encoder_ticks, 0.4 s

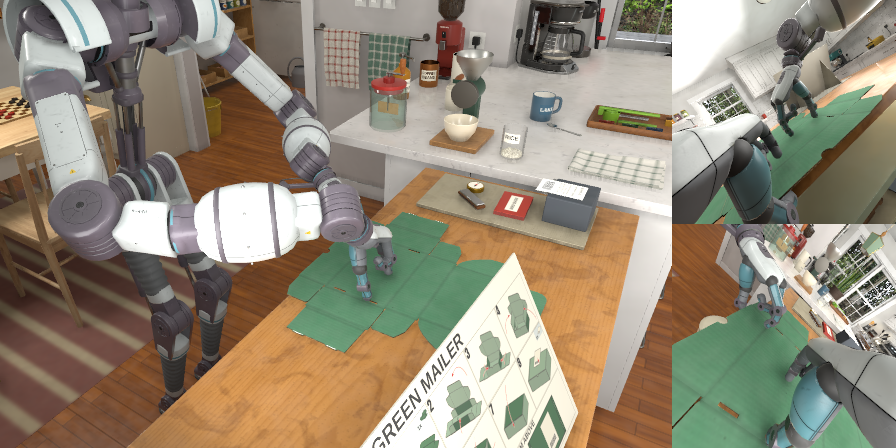R joints 64 34 -60 79 84 -61 -60, 760 -96 23, 19 -1 -98, 5 100 0, 52, tips 20 8 153, 21 107 154, 8 55 93. L joints 32 39 -52 115 -6 -43 52, 633 40 6, 46 -19 -87, -80 33 -50, 37, tips 23 -19 141, 23 -97 143, 9 -54 93. Torso joints 552. Base. Camera 1133 -930 725, -42 74 -52, 88 48 -2
2778,2430,1368,2942,3008,1354,1360,52,20,8,153,21,107,154,8,55,93,2408,2491,1461,3354,1975,1564,2644,37,23,-19,141,23,-97,143,9,-54,93,552,0,0,2048

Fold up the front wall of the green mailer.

2774,2423,1368,2924,3015,1357,1341,37,26,13,154,24,107,155,8,55,93,2464,2498,1448,3368,2054,1518,2611,37,23,-19,141,23,-98,143,9,-54,93,550,0,0,2048
